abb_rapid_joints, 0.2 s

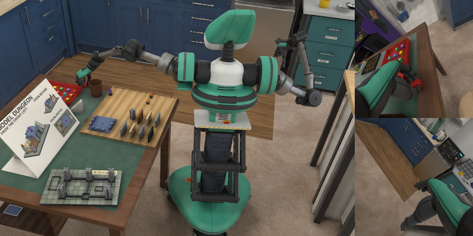R joints 15 56 49 141 85 -114 19, 336 -341 275, 1 0 -100, 98 20 1, 96, tips 15 -12 123, 21 106 124, 4 106 125, -13 107 122, -28 104 102. L joints -48 116 -8 47 114 -41 79, 371 822 21, 0 0 -100, 16 -99 0, 15, tips 15 -31 124, 24 -61 126, 6 -62 126, -10 -40 61, -21 -40 55. Torso joints 177. Base. Camera -1469 240 1255, 78 0 -62, 3 -100 4
T_ROB_R: MoveAbsJ [15.3,56.2,48.8,140.8,85.5,-113.8,19.1], vmax, fine, tool0;
T_ROB_R: g_MoveTo 96.0;
T_ROB_R: Set_thumb [15.0,-12.1,123.0];
T_ROB_R: Set_index [21.1,105.7,124.2];
T_ROB_R: Set_middle [4.0,106.3,125.3];
T_ROB_R: Set_ring [-12.5,106.7,121.6];
T_ROB_R: Set_little [-28.1,104.4,102.2];
T_ROB_L: MoveAbsJ [-47.8,116.3,-8.0,47.4,113.8,-40.9,78.5], vmax, fine, tool0;
T_ROB_L: g_MoveTo 15.3;
T_ROB_L: Set_thumb [15.2,-31.1,124.1];
T_ROB_L: Set_index [23.6,-61.1,125.6];
T_ROB_L: Set_middle [6.0,-61.7,125.5];
T_ROB_L: Set_ring [-9.8,-40.4,61.1];
T_ROB_L: Set_little [-20.7,-39.6,55.1];
Set_torso [177.2];
Set_base [0.0,0.0,0.0];

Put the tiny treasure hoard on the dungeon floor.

T_ROB_R: Set_thumb [14.9,-12.0,123.1];
T_ROB_R: Set_index [21.1,105.6,124.3];
T_ROB_L: g_MoveTo 0.4;
T_ROB_L: Set_thumb [16.3,-45.1,120.2];
T_ROB_L: Set_index [22.5,-53.8,123.4];
T_ROB_L: Set_middle [5.6,-54.5,123.0];
T_ROB_L: Set_ring [-9.9,-40.5,58.8];
T_ROB_L: Set_little [-20.7,-39.4,53.6];
